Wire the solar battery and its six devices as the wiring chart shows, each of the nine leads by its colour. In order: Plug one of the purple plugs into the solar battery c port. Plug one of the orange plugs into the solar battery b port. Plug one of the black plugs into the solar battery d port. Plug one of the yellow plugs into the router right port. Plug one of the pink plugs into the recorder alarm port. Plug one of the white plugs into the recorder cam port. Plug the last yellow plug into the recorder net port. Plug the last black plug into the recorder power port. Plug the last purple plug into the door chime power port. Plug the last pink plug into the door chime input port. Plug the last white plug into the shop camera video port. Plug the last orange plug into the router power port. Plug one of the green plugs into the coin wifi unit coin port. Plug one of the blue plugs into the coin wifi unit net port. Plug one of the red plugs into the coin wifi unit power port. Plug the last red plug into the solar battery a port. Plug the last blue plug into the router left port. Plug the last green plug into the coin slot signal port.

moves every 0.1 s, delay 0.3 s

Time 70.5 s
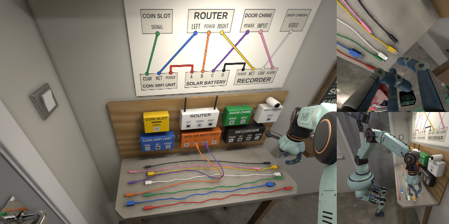C534 R630645365511599504594489531028t500529602i517510646m484509646e582547295 E492534

R479521512499497503500
R487519508
R494518504500499501500
R498514502
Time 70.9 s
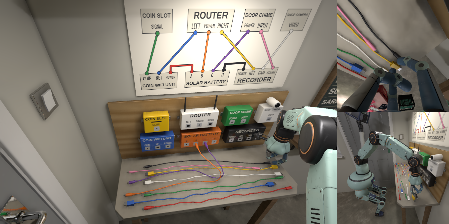C534 R621653371507600502593493536028t500529602i517510646m484509646e580552300 E492534

R499510501
hold
R500501500
Ri500499501m500500501
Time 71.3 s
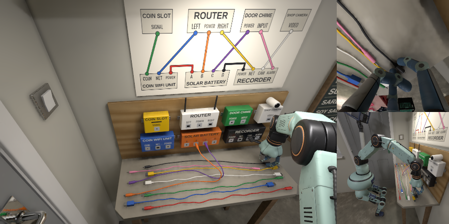C534 R618660372505600502593494537028t500528602i517510646m484509646e580557303 E492534

hold
Ri500499502m499501502
R499500500
R498499500i501499501
Ri502499499
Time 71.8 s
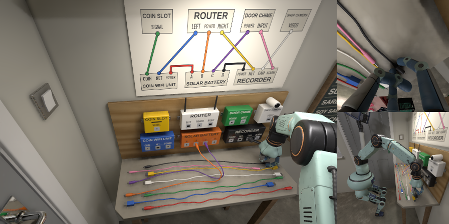C534 R618660373505600502593494537028t500529602i516510647m484509647e580557303 E492534

Rm499501499
R500501500i501501499m500500498
Ri500501500m500499498
hold
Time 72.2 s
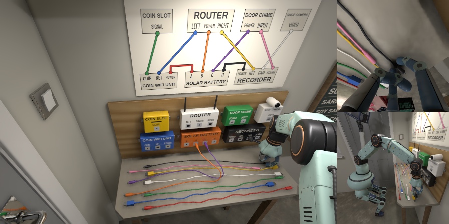C534 R618660372505600502593494537028t500529602i517509648m483510648e580557303 E492534

Rm500499500
Rm500500501
hold
R500499500
